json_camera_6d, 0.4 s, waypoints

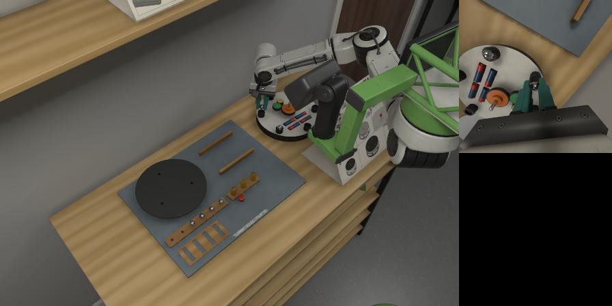R 123 -181 1488, 1 63 78, -98 -14 13, 17. Base. Camera 1120, -1 -63 -77
{"arm": {"position": [0.123, -0.181, 1.488], "rotation": [-0.194, 0.764, -0.616, -0.981, -0.144, 0.130], "gripper": 0.017}, "base": [0.000, 0.000, 0.000]}

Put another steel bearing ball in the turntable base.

{"arm": {"position": [0.124, -0.174, 1.497], "rotation": [-0.194, 0.764, -0.616, -0.981, -0.144, 0.131], "gripper": 0.000}, "base": [0.000, 0.000, 0.000]}
